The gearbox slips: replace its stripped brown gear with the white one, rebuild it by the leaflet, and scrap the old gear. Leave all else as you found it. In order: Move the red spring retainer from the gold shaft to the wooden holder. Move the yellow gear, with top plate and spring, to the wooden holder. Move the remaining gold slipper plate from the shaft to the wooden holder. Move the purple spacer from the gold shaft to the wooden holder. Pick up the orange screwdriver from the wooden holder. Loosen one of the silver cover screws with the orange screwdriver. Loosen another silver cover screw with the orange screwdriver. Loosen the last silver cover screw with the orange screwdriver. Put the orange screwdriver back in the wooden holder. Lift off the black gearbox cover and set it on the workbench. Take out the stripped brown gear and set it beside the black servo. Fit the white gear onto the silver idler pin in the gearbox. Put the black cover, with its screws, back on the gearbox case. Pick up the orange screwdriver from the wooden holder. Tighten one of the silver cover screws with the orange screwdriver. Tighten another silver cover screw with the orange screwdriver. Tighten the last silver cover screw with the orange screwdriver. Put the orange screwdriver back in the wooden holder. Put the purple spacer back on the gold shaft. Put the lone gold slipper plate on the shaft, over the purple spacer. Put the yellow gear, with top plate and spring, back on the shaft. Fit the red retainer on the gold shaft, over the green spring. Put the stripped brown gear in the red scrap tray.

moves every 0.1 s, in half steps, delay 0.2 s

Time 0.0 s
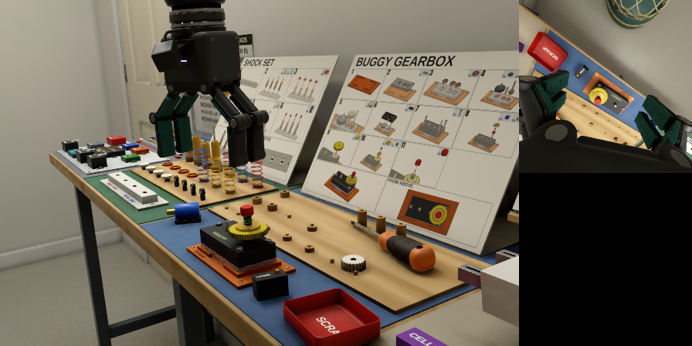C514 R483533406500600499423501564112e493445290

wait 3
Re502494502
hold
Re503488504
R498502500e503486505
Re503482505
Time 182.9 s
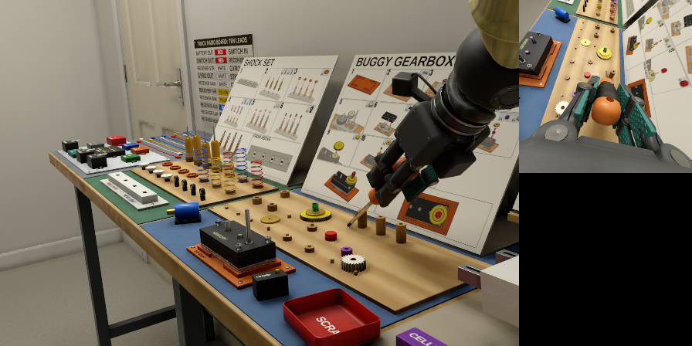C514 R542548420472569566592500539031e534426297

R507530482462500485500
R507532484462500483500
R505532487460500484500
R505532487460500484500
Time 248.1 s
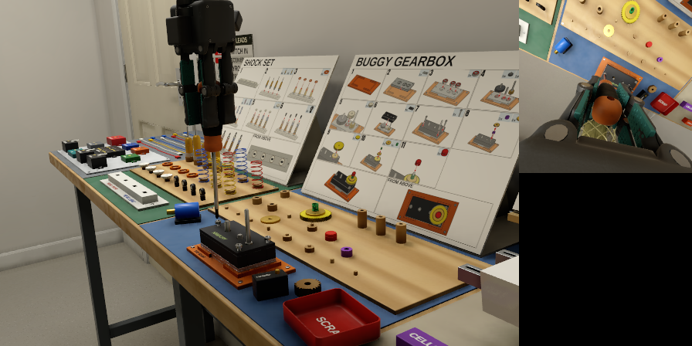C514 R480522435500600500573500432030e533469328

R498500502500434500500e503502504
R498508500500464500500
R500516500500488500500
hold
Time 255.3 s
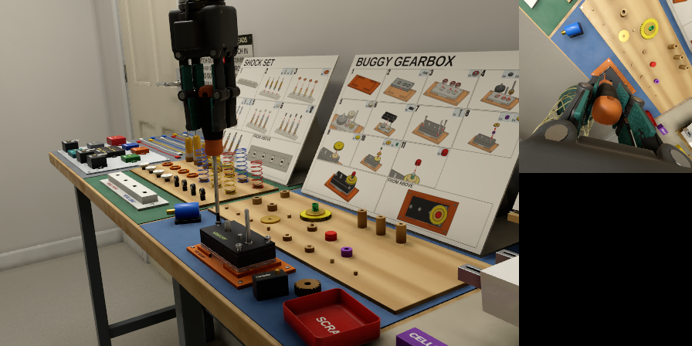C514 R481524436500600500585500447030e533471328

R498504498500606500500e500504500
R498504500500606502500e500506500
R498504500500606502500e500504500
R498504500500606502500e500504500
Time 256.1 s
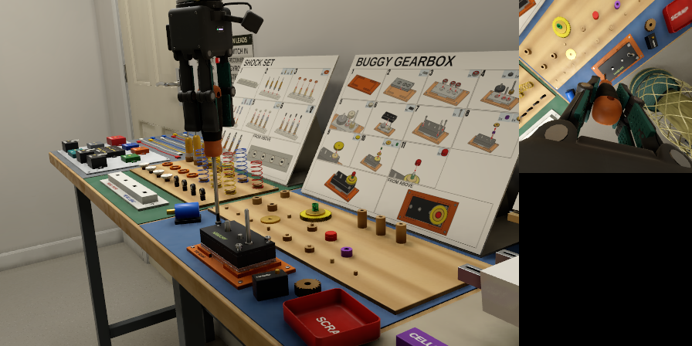C514 R480524435500600500448500414030e533471328

R498504502500606500500e500500500
R498504502500606500500e500498500
R498504502500606500500e500500500
R498504502500606500500e502504498
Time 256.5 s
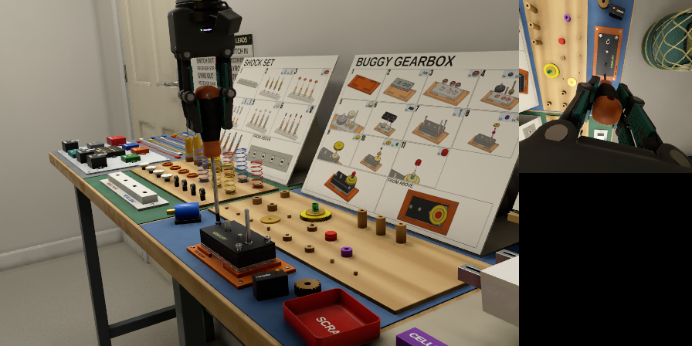C514 R480524436500600500401500485030e533471328

R498504502500606500500e500504500
R501504504500608500500e500500500
R500504502500606500500e500500500
R500504502500604500500e500500500
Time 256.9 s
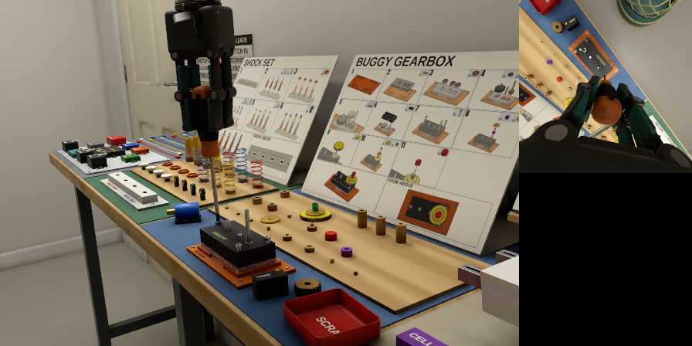C514 R479524436500600500414500551030e533471328

R500504502500602500500e500500500
R500504502500588500500
R500502502500568500500e500500500
R500494500500538500500
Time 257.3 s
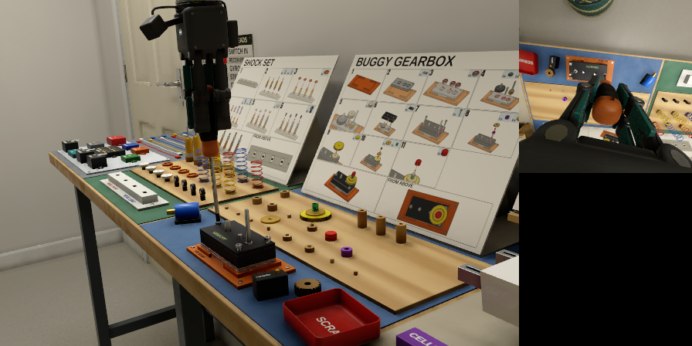C514 R480524436500600500482500598030e533470329

R500486500502506500500
R500486500502460500500e500496500
R498492498500418500500e500502500
R498500498500400500500e500502500
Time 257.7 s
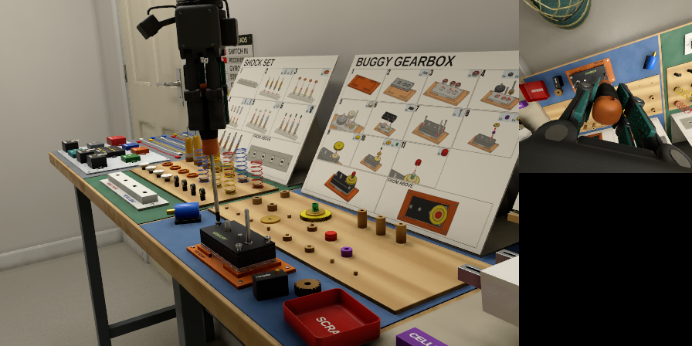C514 R480523436500600500503500600030e533470328

R498502498500396498500e500502500
R498498498500396498500e500498500
R498498498500396500500e500500500
R500498498500396500500e500504500
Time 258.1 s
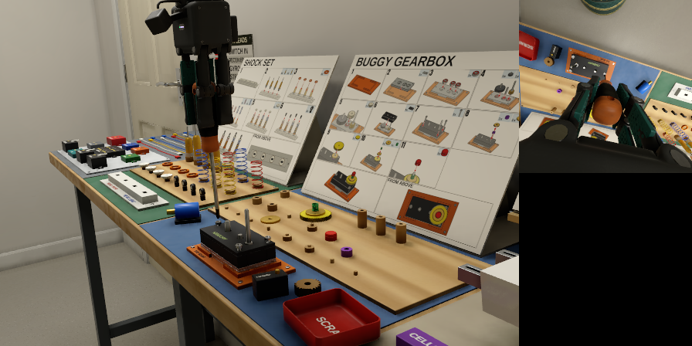C514 R480522436500600500432500574030e533470328

R500500498500394500500e500504500
R500500498500396498500e500500500
R500500498500398498500e500500500
R500500498500396500500e500502500
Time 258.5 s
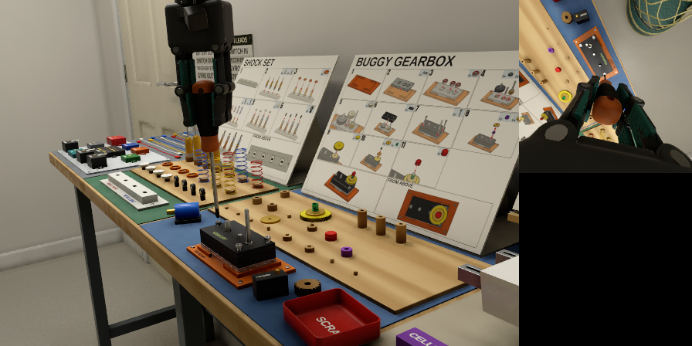C514 R480522436500600500400500505030e533470328

R502500500500396500500e500502500
R502500500502396500500e500502500
R502500500502394500500
R502498500500396500500e500502500
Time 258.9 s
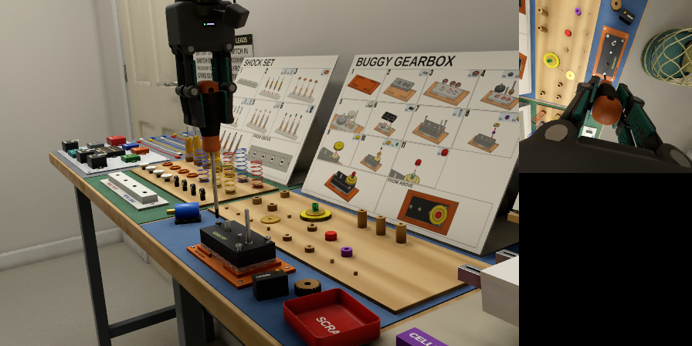C514 R480522435500600500425500434030e533471328

R500498500500396498500e500506500
R500500500500396498500e500502500
R502498502500396500500e500498500
R500500502500398500500e500500500
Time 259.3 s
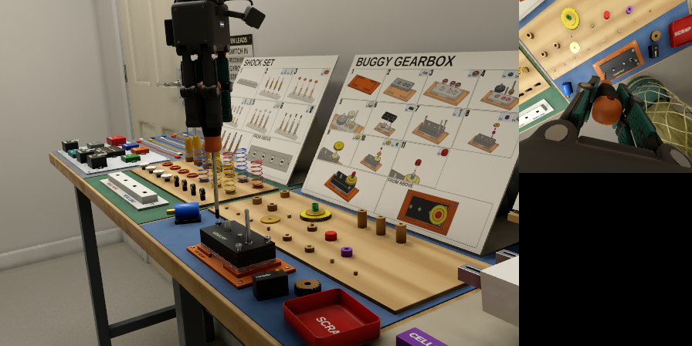C514 R480522435500600500484500401030e533471328

R500500502502396500500e500502500
R500500502500394500500e500502500
R500498502500396500500e500500500
R498500500500400500500e500502500
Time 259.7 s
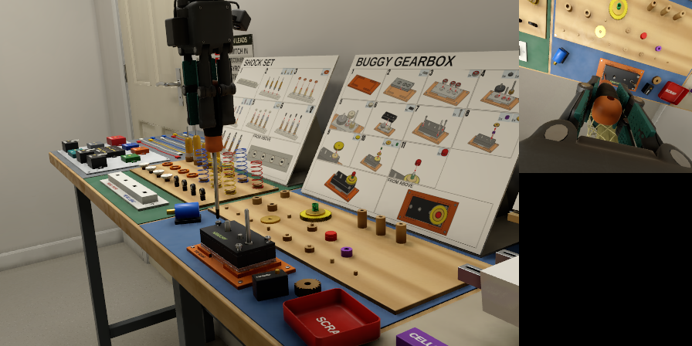C514 R481522436500600500566500425030e533471328

R498498500502414498500
R498500502500434500500e500502502
R498506502500462500500
R498516500
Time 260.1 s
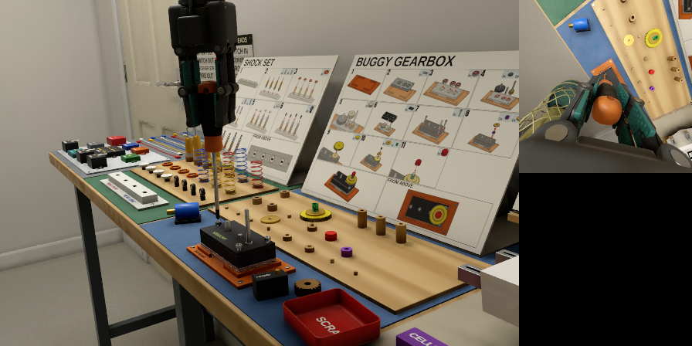C514 R481522436500600500599500483030e533471328

hold
R500504500500500500500
R500504500
hold
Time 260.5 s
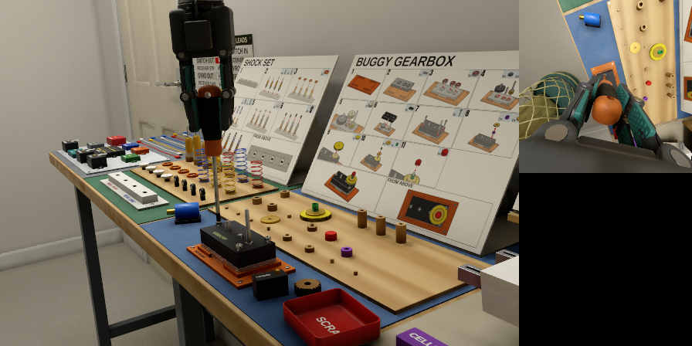C514 R480524436500600501600500494030e533472328

R500504500500508500500
R500504500500544500500e500506500
R502504500500582500500e500506500
R502504500500602500500e500502500
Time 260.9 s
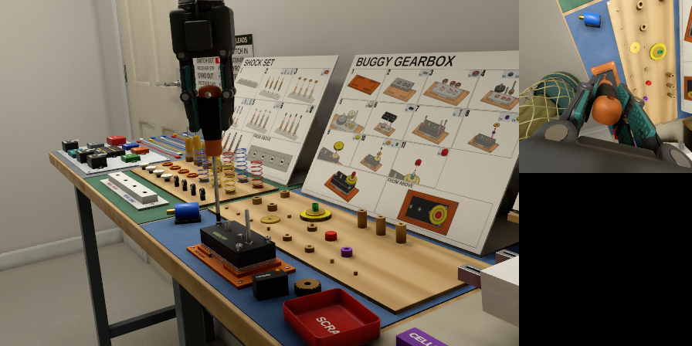C514 R481524436500600500599500489030e533472328

R502504500500606502500e502500498
R500504498500606500500e502500498
R498504498500606500500e502502498
R498504498500608500500e502502498
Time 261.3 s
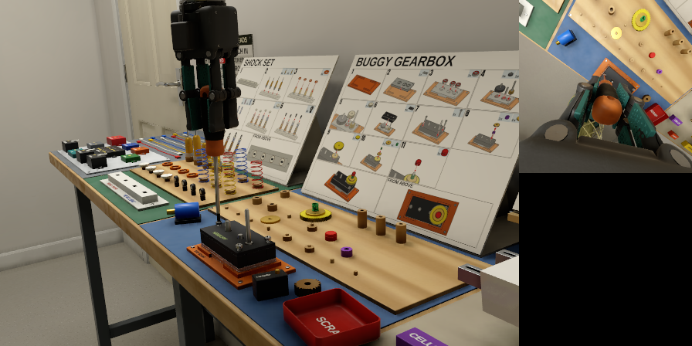C514 R481524436500600500566500425030e533472328

R498504498500606500500e502502498
R498504498500604502500e502502498
R498504498500604502500e502502498
R498504498500604502500e500504498
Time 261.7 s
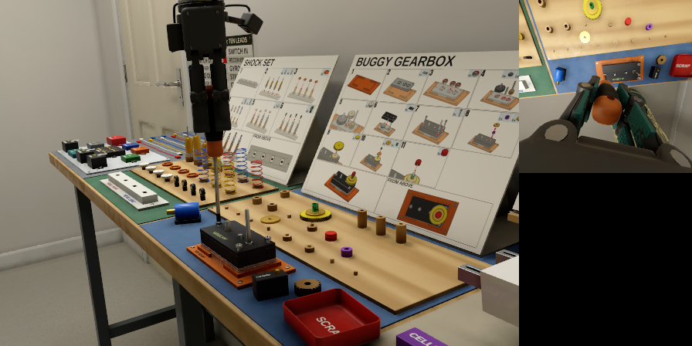C514 R481524435500600500504500400030e533472328

R496504499500604502500e500504500
R496504501500606502500e500504500
R496504501500606502500e500502502
R496504503500606502500e502506502
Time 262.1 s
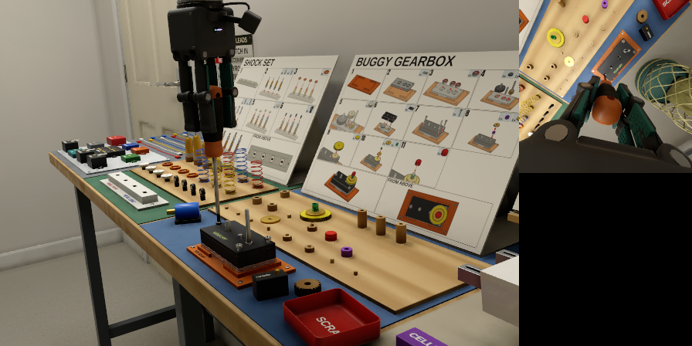C514 R480524435500600500434500425030e534472327

R496504503500604502500e500506500
R498504502500606502500e500504500
R498504502500608502500e500504500
R498504502500606502500e500504500
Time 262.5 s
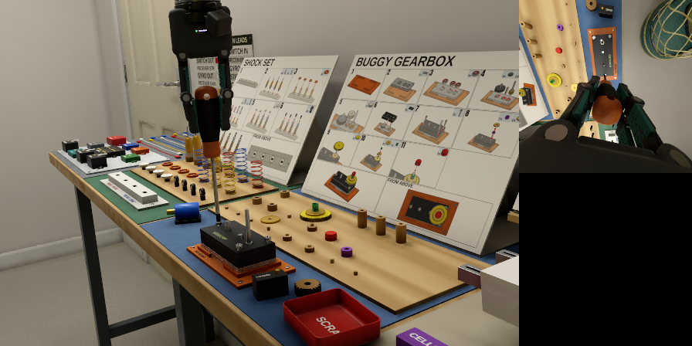C514 R480524435501600500400501493030e533472328

R499504504500606502500e500500502
R499504504500606500500e500500502
R499504504500606500500e500502500
R498504502502604500500e500504500
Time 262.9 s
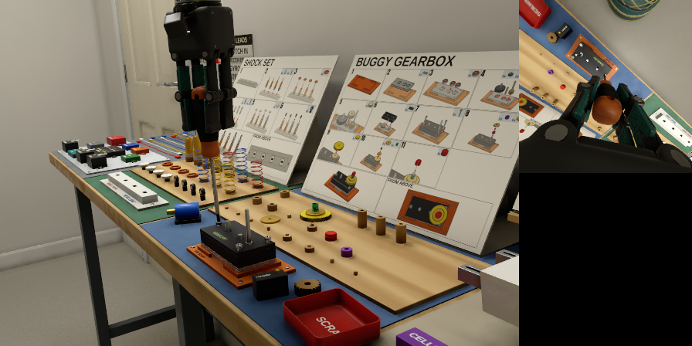C514 R479524436500600500424500565030e533472328

R500504502502588502500
R500504502502570502500e502502500
R500496502500542502500
R498486502500512500500
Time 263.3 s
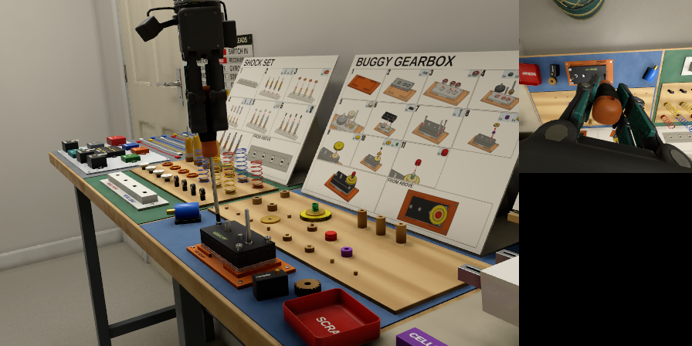C514 R479524436500600500493500600030e533472329

R498486500502466500500e500498500
R497492496502422500500e502506498
R499500496500400500500e502504498
R500500498500396498500e500500500
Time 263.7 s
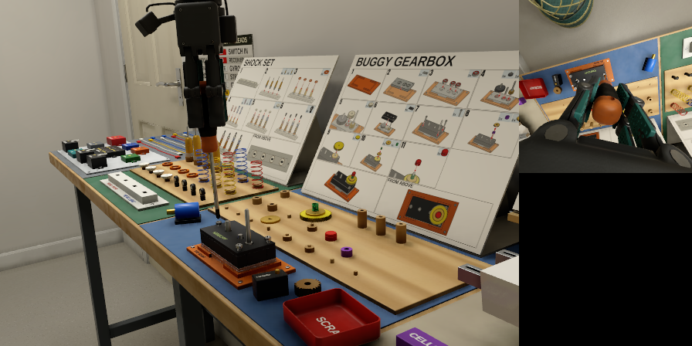C514 R479522436500600501486499599030e533472328

R500500498500396498500
R500498498500396500500e500498500
R500496498500396500500e500504500
R502500498500396498500e500504500
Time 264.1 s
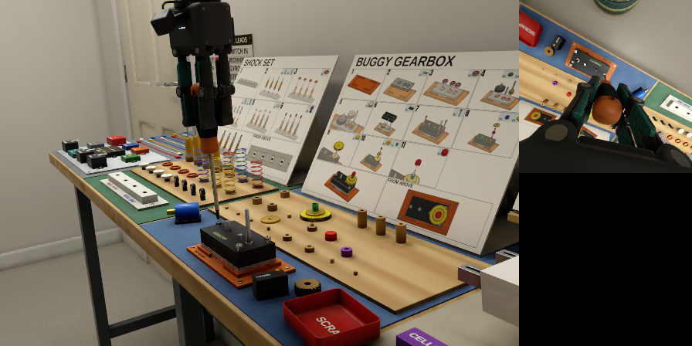C514 R479522436500600500420500561030e533471328

R502500498500396498500e500500500
R500500498500396500500e502502498
R500498500500396500500e502502498
R502498500500396500500
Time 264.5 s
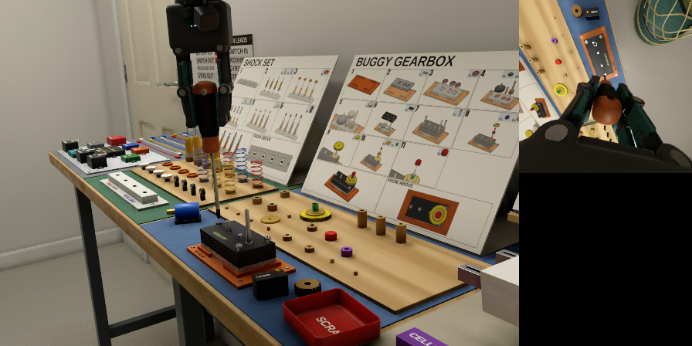C514 R480522435500600500400500497030e533472328

R502500500500398500500e502500498
R502500500502400500500e502504498
R502500502502400500500e500504500
R502498502500400498500e500500502
